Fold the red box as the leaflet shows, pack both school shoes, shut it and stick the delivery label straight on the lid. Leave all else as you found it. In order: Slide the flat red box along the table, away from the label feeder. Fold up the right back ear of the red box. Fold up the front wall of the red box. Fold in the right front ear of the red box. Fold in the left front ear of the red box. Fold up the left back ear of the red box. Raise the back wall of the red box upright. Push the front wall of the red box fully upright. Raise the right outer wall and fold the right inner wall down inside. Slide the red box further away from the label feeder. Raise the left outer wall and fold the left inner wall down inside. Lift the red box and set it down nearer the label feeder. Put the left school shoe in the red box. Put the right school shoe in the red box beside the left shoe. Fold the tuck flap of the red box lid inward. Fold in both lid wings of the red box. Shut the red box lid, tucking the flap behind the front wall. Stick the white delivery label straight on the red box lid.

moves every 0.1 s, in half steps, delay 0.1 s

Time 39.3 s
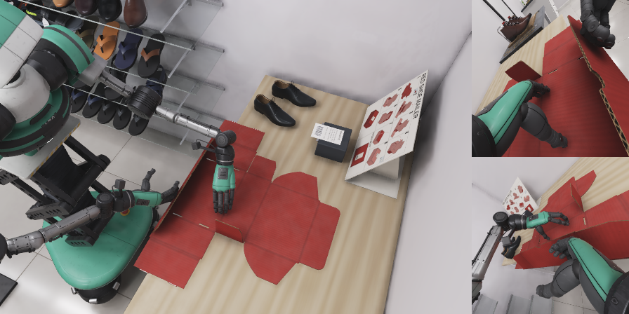C553 R443771431532523592587531462076t515501624i521593625m504591626r487593621l472594607e347724344 L489793428502600497509502600096t516513622i521394624m503390625r487393621l472397603e421742492

R551508481490506520500e573402529
R542510486491504518500m500503499r500501500e564418535 Lt497495501m503514503
R534508487493504511500m500502500r500503500e546438531
R524504490494502506500e525466519 L493532504m503515503
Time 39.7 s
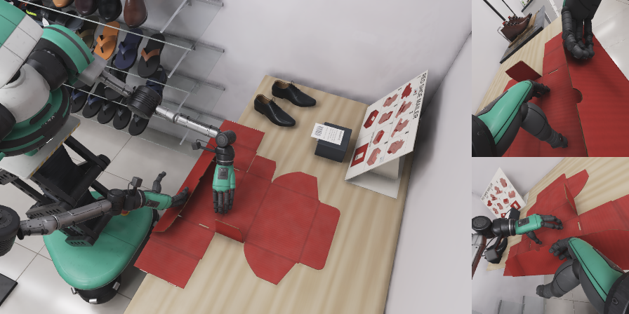C553 R451772429532532589580541456076t515501624i521593625m505592625r487589622l472592608e362704349 L489793428502600497509503600096t516513622i521394624m503391625r487393621l472397603e421741492

Rm499504500r500507500e509490508
Rr500508500l500503499 Lm503515503
Rm499505500r500509499 Lt498494501
Rr500509499l500504499 Lm502514503
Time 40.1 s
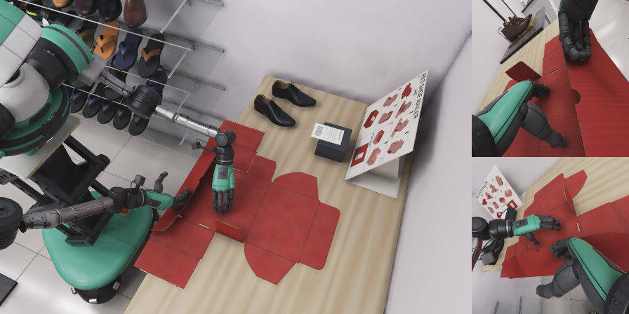C553 R452772429532534588579542455076t515501624i521593625m505590625r488589622l473591608e365699351 L489793428502600497509503600096t515513622i521394624m504394625r487393621l472397603e421741492

Rm499506500r500510499l500505498
Rr500511498
Rl499505498 Lt499495501
Rm498505500r500511498l499505498
